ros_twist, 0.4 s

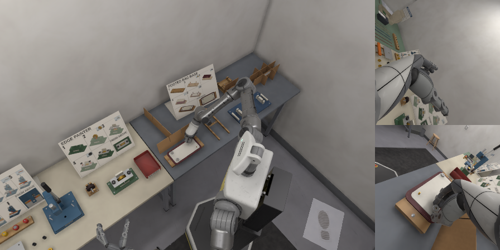R 453 -337 44, 2 -1 -100, 25 97 -1, 24, tips 15 30 134, 25 70 135, 6 71 135, -11 44 71. L 509 452 487, 57 -81 17, -82 -57 2, 104, tips 9 10 133, 25 -112 135, 7 -113 135, -11 -113 131. Base. Camera 146 596 1735, 19 -51 -84, -91 -41 4

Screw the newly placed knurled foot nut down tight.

right_twist: {linear: {x: -0.002, y: 0.002, z: 0.001}, angular: {x: 0.01, y: 0.01, z: 1.95}}
right_gripper: {position: 0.025}
right_thumb: {thumb_x: 0.000, thumb_y: 0.000, thumb_z: 0.000}
right_index: {index_x: 0.000, index_y: 0.000, index_z: 0.000}
right_middle: {middle_x: 0.000, middle_y: 0.000, middle_z: 0.000}
right_ring: {ring_x: 0.000, ring_y: 0.000, ring_z: 0.000}
left_twist: {linear: {x: 0.000, y: -0.001, z: 0.001}, angular: {x: 0.00, y: 0.00, z: 0.00}}
left_gripper: {position: 0.104}
left_thumb: {thumb_x: 0.000, thumb_y: 0.000, thumb_z: 0.000}
left_index: {index_x: 0.000, index_y: 0.000, index_z: 0.000}
left_middle: {middle_x: 0.000, middle_y: 0.000, middle_z: 0.000}
left_ring: {ring_x: 0.000, ring_y: 0.000, ring_z: 0.000}
cmd_vel: {linear: {x: 0.000, y: 0.000}, angular: {z: 0.000}}
